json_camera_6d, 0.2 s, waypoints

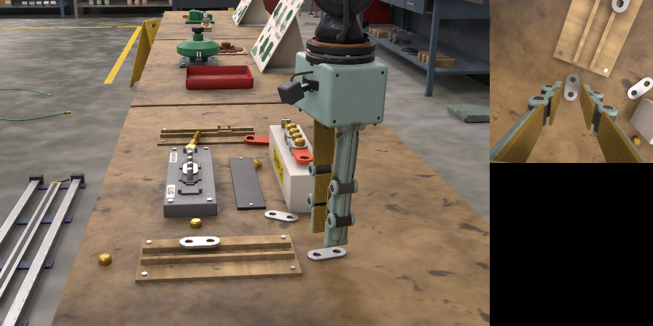R 122 87 907, -1 94 35, -30 -33 89, 36. Camera 1303, 0 -94 -34
{"arm": {"position": [0.122, 0.087, 0.907], "rotation": [-0.954, 0.093, -0.285, -0.300, -0.334, 0.894], "gripper": 0.036}}

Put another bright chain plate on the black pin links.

{"arm": {"position": [0.121, 0.098, 0.912], "rotation": [-0.950, 0.109, -0.292, -0.311, -0.324, 0.893], "gripper": 0.036}}
